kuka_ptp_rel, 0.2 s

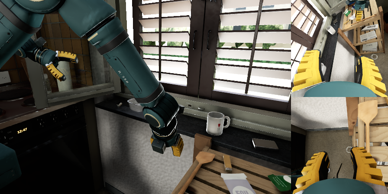R joints 43 28 -14 104 51 30 79, 437 -562 105, 49 10 -86, 4 -99 -10, 43. L joints -28 22 0 128 111 27 -16, 452 -132 322, 32 -84 -43, -75 5 -65, 64. Torso joints 104. Camera -41 -759 454, 82 47 -33, 49 -87 -2

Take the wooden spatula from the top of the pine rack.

R: PTP_REL {A1 -6.57, A2 6.10, A3 -7.86, A4 -8.05, A5 -8.41, A6 2.80, A7 13.40}
R: GRIP(35.6)
L: PTP_REL {A1 -0.92, A2 3.25, A3 -0.09, A4 -1.75, A5 -4.76, A6 -2.36, A7 -2.14}
L: GRIP(60.5)
